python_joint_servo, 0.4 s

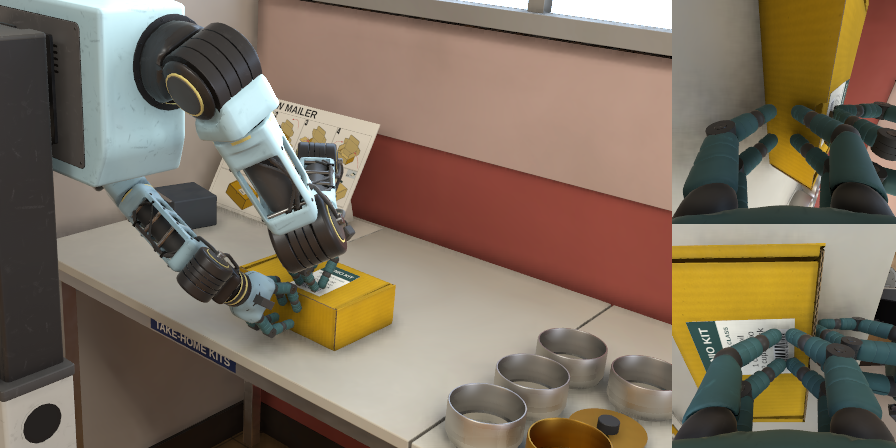R joints 27 13 -45 86 27 -98 -136, 447 -79 875, 0 0 -100, -100 2 0, 3, tips 19 -10 131, 19 9 131, -19 10 131, -19 -5 130. L joints 33 0 -105 76 -23 -81 -71, 390 -70 827, 83 -1 -56, 56 -1 83, 14, tips 18 15 131, 19 -15 131, -19 -15 131, -19 15 131. Torso joints 825. Base. Camera -642 -1048 1520, 72 60 -35, 66 -75 6
right.servo_j([0.473, 0.219, -0.781, 1.509, 0.477, -1.702, -2.378])
right.gripper.move(0.003)
right.move_thumb(0.019, -0.010, 0.131)
right.move_index(0.019, 0.009, 0.131)
right.move_middle(-0.019, 0.010, 0.131)
right.move_ring(-0.019, -0.005, 0.130)
left.servo_j([0.572, 0.005, -1.833, 1.318, -0.400, -1.422, -1.238])
left.gripper.move(0.014)
left.move_thumb(0.018, 0.015, 0.131)
left.move_index(0.019, -0.015, 0.131)
left.move_middle(-0.019, -0.015, 0.131)
left.move_ring(-0.019, 0.015, 0.131)
torso.move(0.825)
base.move(0.000, 0.000, 0.000)

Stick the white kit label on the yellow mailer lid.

right.servo_j([0.721, 0.052, -0.770, 1.059, 0.509, -1.592, -2.504])
right.move_index(0.019, 0.010, 0.131)
right.move_ring(-0.019, -0.009, 0.131)
left.servo_j([0.572, 0.004, -1.834, 1.317, -0.400, -1.420, -1.238])
left.gripper.move(0.016)
left.move_thumb(0.019, 0.017, 0.132)
left.move_middle(-0.019, -0.016, 0.131)
left.move_ring(-0.019, 0.015, 0.132)
